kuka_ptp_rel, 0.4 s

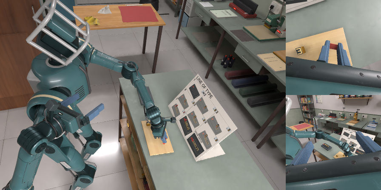R joints -17 66 86 128 -36 71 -21, 232 -291 524, 54 84 -7, 83 -52 22, 110. L joints 79 -6 -95 59 -120 66 59, 581 -105 68, 43 -10 -90, -23 -97 -1, 19. Torso joints 440. Base. Camera 388 -794 1083, 4 71 -71, 100 4 9

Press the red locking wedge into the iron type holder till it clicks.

R: PTP_REL {A1 -0.01, A2 -0.15, A3 -0.05, A4 -0.03, A5 0.01, A6 0.10, A7 -0.13}
L: PTP_REL {A1 2.88, A2 20.21, A3 0.64, A4 24.39, A5 2.70, A6 -1.42, A7 -8.65}
L: GRIP(0.0)
